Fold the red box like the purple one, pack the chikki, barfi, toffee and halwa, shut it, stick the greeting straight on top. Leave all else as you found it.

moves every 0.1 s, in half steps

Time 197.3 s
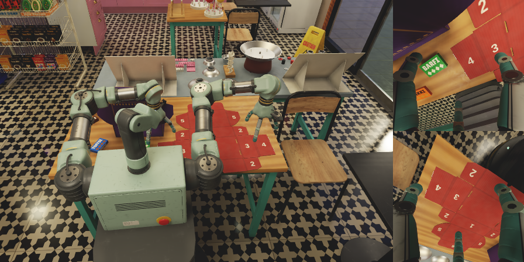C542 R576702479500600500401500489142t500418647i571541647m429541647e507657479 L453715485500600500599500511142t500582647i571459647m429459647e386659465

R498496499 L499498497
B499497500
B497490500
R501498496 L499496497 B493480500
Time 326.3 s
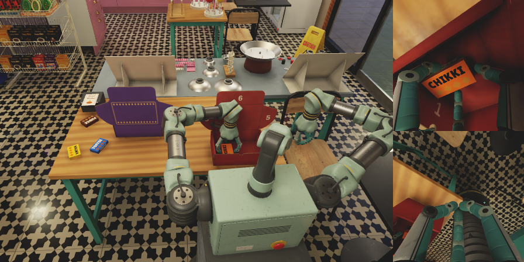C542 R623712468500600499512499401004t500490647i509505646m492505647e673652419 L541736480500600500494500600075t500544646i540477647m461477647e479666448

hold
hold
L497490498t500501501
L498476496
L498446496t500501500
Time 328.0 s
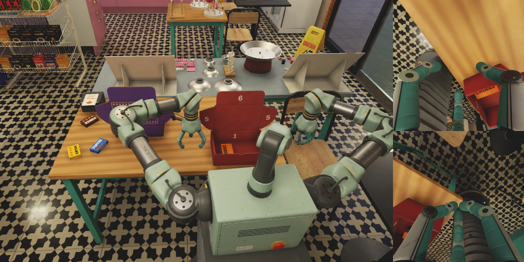C542 R623712468500600499512499401004t500490647i509505646m492505647e674652419 L493712464501600500494500600077t500546646i540477647m460477647e436650426

L372500457
L385500459
L409500467
L441500477
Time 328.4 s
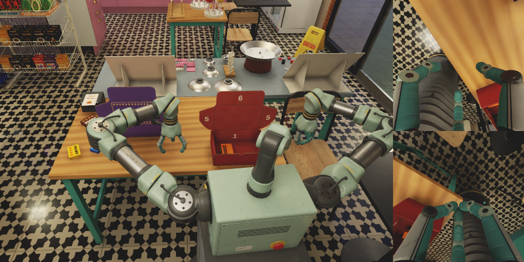C542 R623712468500600500512500401004t500490647i509505646m492505647e674652419 L473712457501600500494500600077t500546646i540477647m460477647e421651411

L469498489
hold
hold
L501498498
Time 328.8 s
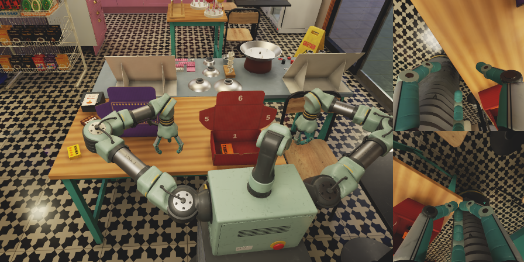C542 R623712468500600499512499401004t500490647i509505646m492505647e673652419 L471712456500600500494500600077t500546646i540477647m460477647e419652409

hold
hold
B501501500
B505508497
B513520493
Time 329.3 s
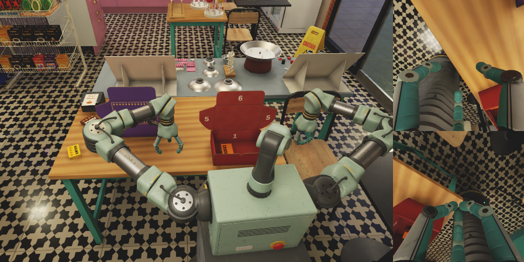C542 R623712468500600500512500401004t500490647i509505646m492505647e672652420 L471712456500600500494500600077t500546646i540477647m460477647e418652410

B522533488
B528541486
B530544485
B528541486
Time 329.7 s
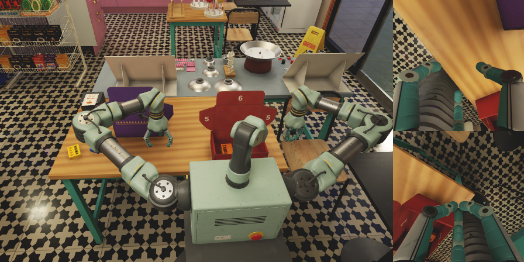C542 R609712475500600499508499400004t500490647i509505646m492505647e658652424 L457713469501600500498500600077t500546646i540477647m460477647e403652423

B522531489
B512517493
hold
hold
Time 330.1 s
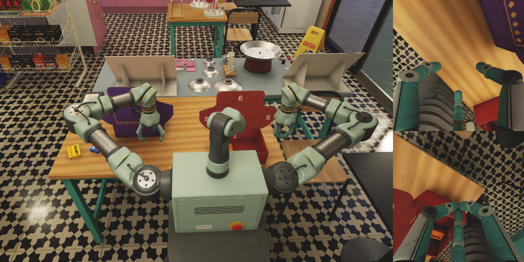C542 R602712478500600499505499400004t500490647i509505646m492505647e651652425 L450712476501600500500500600077t500546646i540477647m460477647e395651432

R503498495502500501500
hold
R492498504
hold
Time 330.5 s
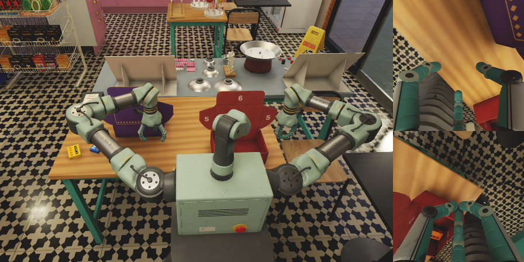C542 R603712478500600500505500400004t500490647i509505646m492505647e651652426 L451712475500600500500500600077t500546646i540477647m460477647e396652431

hold
hold
hold
hold
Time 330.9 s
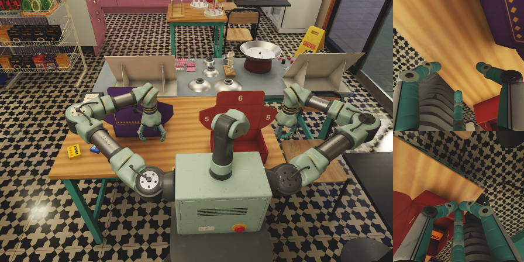C542 R603712477500600500505500400004t500490647i509505646m492505647e651652426 L451712475500600500500500600077t500546646i540477647m460477647e396652431

hold
hold
R517498492 L481498499500482500500t500497500i497502500m503502500
R535498488 L460498499500460500500t500494500i492504499m508505499
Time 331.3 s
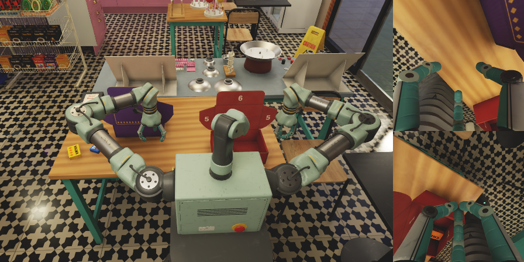C542 R604712478500600500505500400004t500490647i509505646m492505647e651652425 L450712475500600500498500600076t500546646i539477647m461477647e395652431

R544498484 L434500501500434500500t500498500i497501500m503502500
R542498485 L420500504500420500500t500501500i502499500m498499500
R527498489 L412500505500412500500t500503500
L410500504500410500500
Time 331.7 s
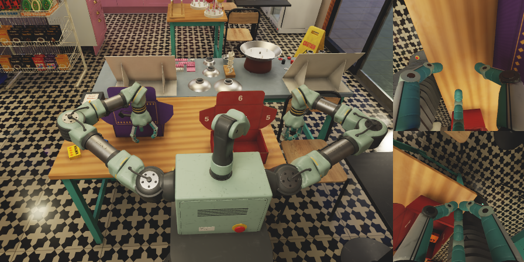C542 R611712475500600500505500400004t500490647i509505646m492505647e655655419 L437712476501600500453500589072t500544646i538478647m462478647e390655424

L410502504500410500500
L410502504502410501500
L412502505501412503500
L413500504499412502500
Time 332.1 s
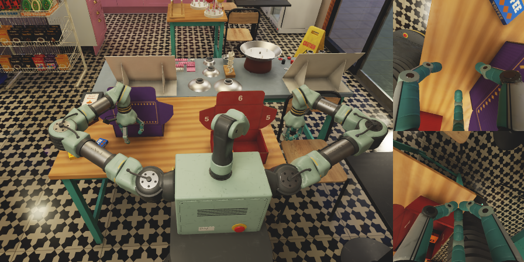C542 R611712475500600500505500400004t500490647i509505646m492505647e655655419 L421713477500600500413500549074t500545646i539478647m461478647e385658416

L413500504500412500500
L412500505500410500500
L412500505502410501500
L412500505499410502500
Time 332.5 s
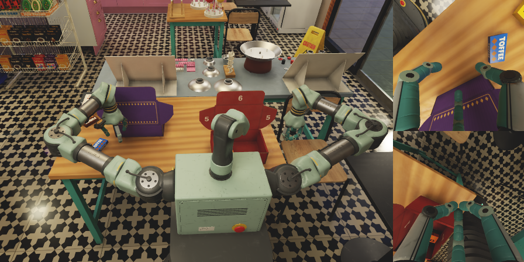C542 R611712475500600500505500400004t500490647i509505646m492505647e655655419 L405713479501600500400501495074t500545646i539478647m461478647e382661412

L413500504500410500500e495502489
L413500504500410500500
R501498498 L413500504502410501500
L412502505501412503500
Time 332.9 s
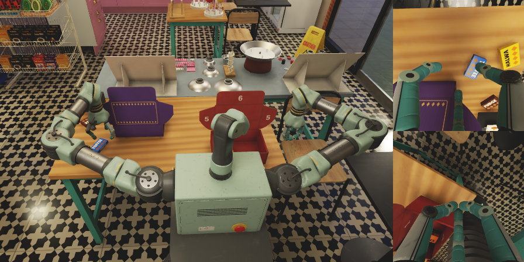C542 R611712475500600500505500400004t500490647i509505646m492505647e655655419 L388714480501600500419501441074t500545646i539478647m461478647e381661410

L413506507499412502500
L420510511499414502500
L446524516500434500500
L474536521502460501500
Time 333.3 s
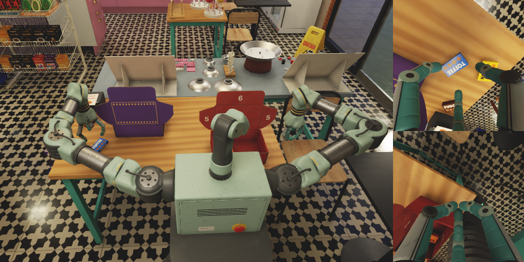C542 R611712475500600500505500400004t500490647i509505646m492505647e655655419 L374716482501600499460500408074t500545646i539478647m461478647e382663412

L494530515502482501500
hold
hold
hold
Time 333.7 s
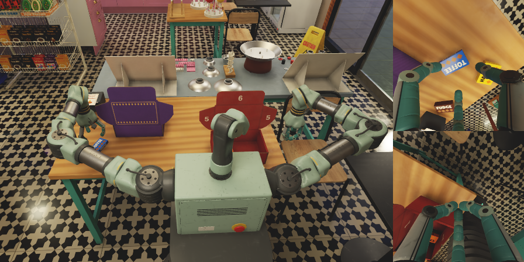C542 R611712475500600500505500400004t500490647i509505646m492505647e655655419 L373721484500600500467500406074t500545646i539478647m461478647e382665414

hold
hold
L501498498
hold
L504498498
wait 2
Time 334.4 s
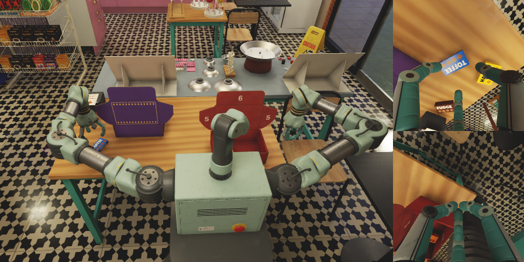C542 R611712475500600500505500400004t500490647i509505646m492505647e655655419 L373721484500600500467500406074t500545646i539478647m461478647e382665414

hold
L502514497
L504532498
L504554498
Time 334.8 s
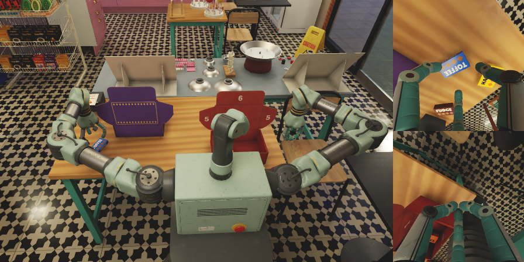C542 R611712475500600500505500400004t500490647i509505646m492505647e655655419 L374724484500600500467500406074t500545646i539478647m461478647e382666414

L506566499
L504574498
L502572497
L499558497
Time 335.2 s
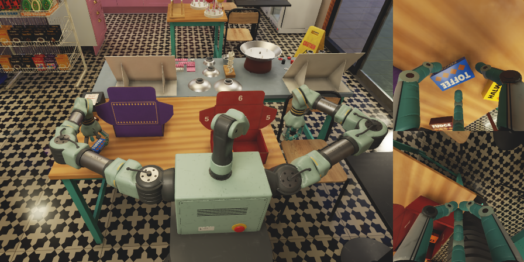C542 R611712475500600500505500400004t500490647i509505646m492505647e655655419 L374738484500600500467500406074t500545646i539478647m461478647e382672414

L501538498
L501518498
hold
hold
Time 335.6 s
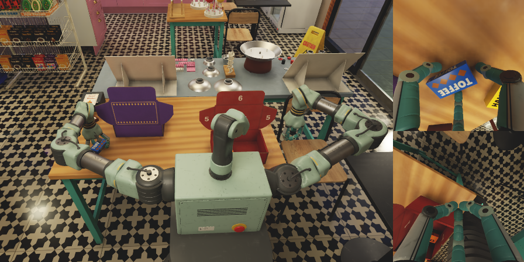C542 R611712475500600500505500400004t500490647i509505646m492505647e655655419 L374742484500600500467500406074t500545646i539478647m461478647e382675414

hold
R496498485 Lt500495500i496502500m504502500
R491498474
R488496468 Lt500495500i496502500m504503500
R490496469 Lt500495500i496502500m504503500
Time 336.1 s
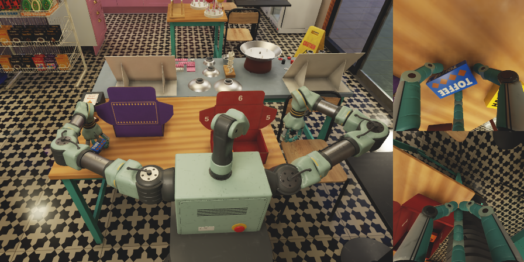C542 R610712472500600500505500400004t500490647i509505646m492505647e655655418 L374742484500600500467500406066t500540646i535479647m465479647e382675414

R493498478 Lt500495500i496502500m504503500
Lt500495500i496503500m504502500
Lt500495500i496503500m505502500
Lt500500501i499501500m501500500
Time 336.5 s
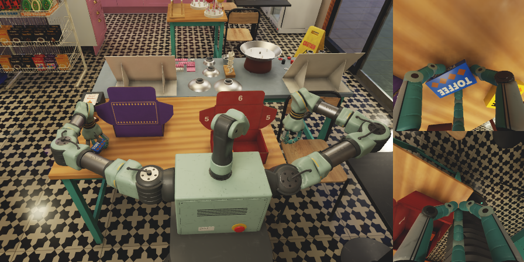C542 R609712469500600500505500400004t500490647i509505646m492505647e656656417 L374742484500600500467500406056t500535647i532482647m468482647e382675414

Lt500497499i496502499m504503499
L501494498t500494498i491504497m509505497
L501478498t500491497i488506496m512507496
L501452498
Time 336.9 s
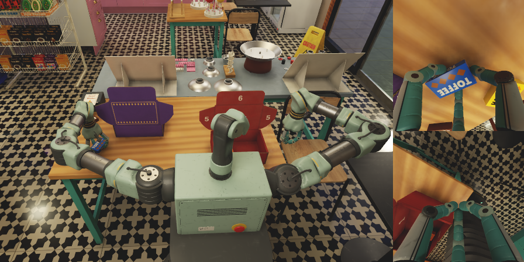C542 R609712469500600500505500400004t500490647i509505646m492505647e656656417 L374740484500600500467500406054t500533646i531483646m469483646e382674414

L501412498
L503382495500502500500
L517374485500510500500
L537390474500520500500
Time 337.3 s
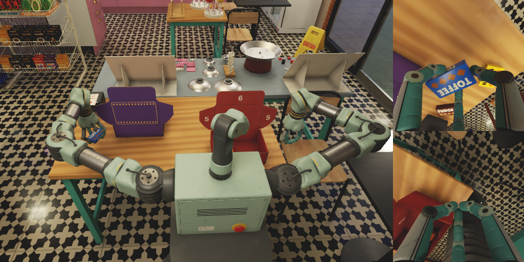C542 R609712469500600500505500400004t500490647i509505646m492505647e656656417 L376721483500600500464500407053t500533646i531483646m469483646e382667413

L575428476500534500500
L611464483500546500500e501480498
L637486491500556500500e507488512
L645494492498558499500e514488529
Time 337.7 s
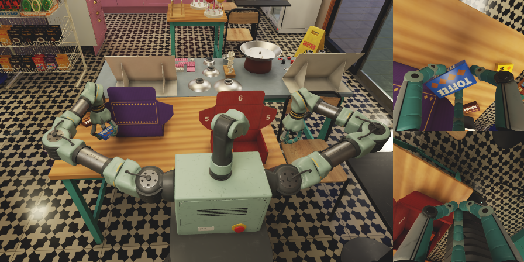C542 R609712469500600500505500400004t500490647i509505646m492505647e656656417 L392714480500600500442500418053t500533646i531483646m469483646e381663411

L644494491498558499500
L644494491498558499500
L641494492500558500500
L643494493501558498500
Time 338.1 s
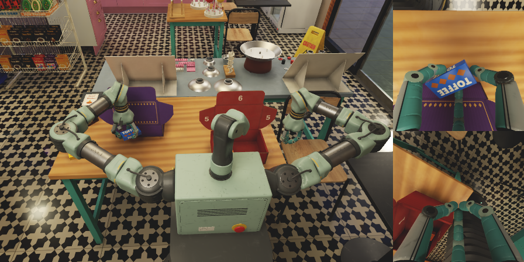C542 R609712469500600500505500400004t500490647i509505646m492505647e656656417 L422713479499600500414499449053t500533646i531483646m469483646e385661418

L641494492501558498500
L643494493499558497500
L643494493498558499500
L643494493498556499500e567482579
